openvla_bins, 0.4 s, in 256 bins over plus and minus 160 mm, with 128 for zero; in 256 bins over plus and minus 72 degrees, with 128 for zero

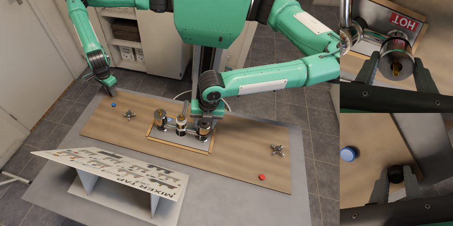R -301 -104 972, 4 59 81, -80 -47 38, 23. L 132 44 728, 4 60 80, 99 7 -11, 53. Base. Camera 730, -4 -59 -80

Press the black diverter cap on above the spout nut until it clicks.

128 128 128 128 128 128 0 128 130 132 128 128 128 99 128 128 128
